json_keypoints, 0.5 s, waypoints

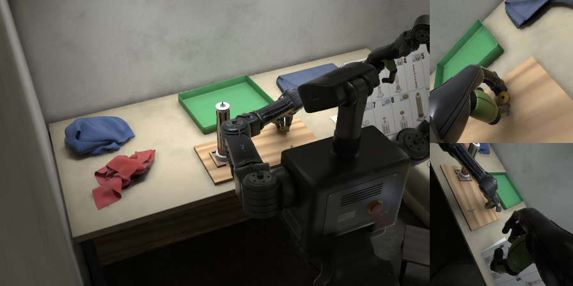R 319 -316 330, 0 0 -100, 83 56 0, 18, tips 17 23 107, 17 70 108, 7 43 74, -10 40 66, -22 39 59. L 572 -133 31, 0 0 -100, -100 4 0, 20, tips 16 -31 123, 24 -67 124, 6 -67 124, -10 -41 65, -21 -39 59. Base. Camera -787 631 1180, 74 -27 -62, -37 -93 -4
{"right": {"points": [319.2, -315.9, 449.8, 303.1, -327.2, 329.8, 334.8, -305.7, 329.7], "thumb": [16.7, 23.3, 106.6], "index": [17.1, 70.0, 108.2], "middle": [6.5, 43.4, 73.8], "ring": [-9.7, 40.1, 66.2], "little": [-21.6, 38.6, 59.5]}, "left": {"points": [571.7, -133.4, 150.7, 551.4, -132.5, 30.7, 591.9, -134.2, 30.6], "thumb": [16.0, -31.3, 122.5], "index": [23.6, -66.9, 124.4], "middle": [6.3, -66.6, 123.5], "ring": [-10.2, -40.5, 64.8], "little": [-21.2, -38.9, 58.6]}, "base": [0.0, 0.0, 0.000]}

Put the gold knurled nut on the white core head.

{"right": {"points": [319.1, -316.1, 449.8, 303.0, -327.3, 329.9, 334.8, -305.8, 329.7], "thumb": [16.6, 22.8, 106.7], "index": [17.1, 70.4, 108.2], "middle": [6.5, 43.5, 73.9], "ring": [-9.7, 40.1, 65.9], "little": [-21.3, 38.7, 58.8]}, "left": {"points": [572.2, -133.6, 152.4, 561.2, -133.1, 32.5, 583.1, -134.1, 32.4], "thumb": [18.8, -58.6, 112.3], "index": [21.7, -50.0, 119.5], "middle": [5.5, -51.3, 118.7], "ring": [-10.0, -40.4, 59.2], "little": [-20.0, -39.9, 54.1]}, "base": [0.0, 0.1, 0.000]}
